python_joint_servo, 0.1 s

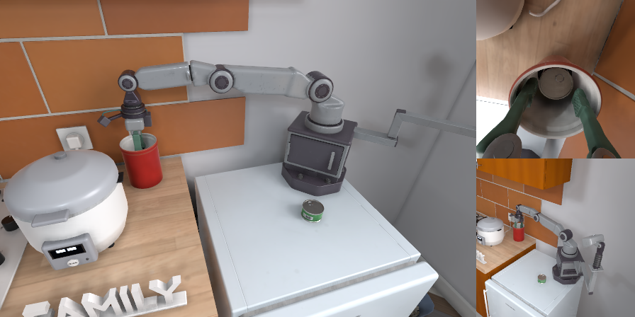R joints 52 78 17 0 82 -5, 372 -473 175, 3 -4 -100, -73 -69 0, 62. Camera 853 119 627, -74 -38 -56, -47 88 2
arm.servo_j([0.905, 1.363, 0.298, 0.001, 1.429, -0.090])
arm.gripper.move(0.062)

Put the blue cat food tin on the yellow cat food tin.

arm.servo_j([0.905, 1.336, 0.328, 0.001, 1.420, -0.089])
arm.gripper.move(0.063)
